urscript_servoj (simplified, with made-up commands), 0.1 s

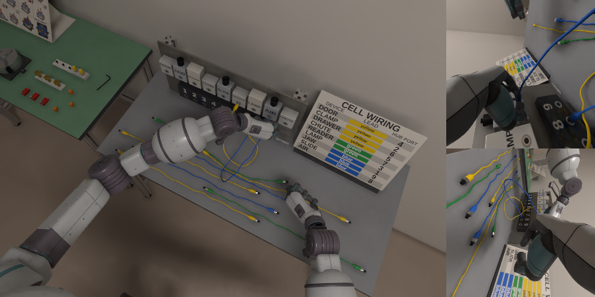R joints 72 70 -51 104 84 -26 -71, 806 -383 161, 78 -13 -61, 21 97 7, 7, tips 24 39 133, 26 77 135, 8 55 93. L joints 91 10 -54 69 52 -46 -63, 990 -137 211, 79 0 -62, 1 100 0, 0, tips 26 -43 133, 28 -73 134, 9 -54 85. Torso joints 441. Base. Camera 365 -266 1279, 37 20 -91, 46 -89 0
right: servoj([1.2503, 1.2265, -0.8974, 1.8100, 1.4649, -0.4457, -1.2437])
right: rq_move(241)
right: set_thumb([0.024, 0.039, 0.133])
right: set_index([0.026, 0.077, 0.135])
right: set_middle([0.008, 0.055, 0.093])
left: servoj([1.5969, 0.1711, -0.9434, 1.2029, 0.9127, -0.8103, -1.1008])
left: rq_move(255)
left: set_thumb([0.026, -0.043, 0.133])
left: set_index([0.028, -0.073, 0.134])
left: set_middle([0.009, -0.054, 0.085])
set_torso([0.441])
set_base([0.000, 0.000, 0.0000])

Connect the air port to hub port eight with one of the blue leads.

right: servoj([1.2513, 1.2211, -0.8983, 1.8024, 1.4699, -0.4480, -1.2510])
right: rq_move(240)
right: set_thumb([0.024, 0.038, 0.133])
left: servoj([1.6048, 0.1608, -0.9416, 1.1652, 0.9325, -0.7982, -1.1295])
left: set_thumb([0.026, -0.059, 0.125])
left: set_index([0.030, -0.058, 0.127])
left: set_middle([0.009, -0.054, 0.081])
set_base([0.000, 0.000, 0.0001])
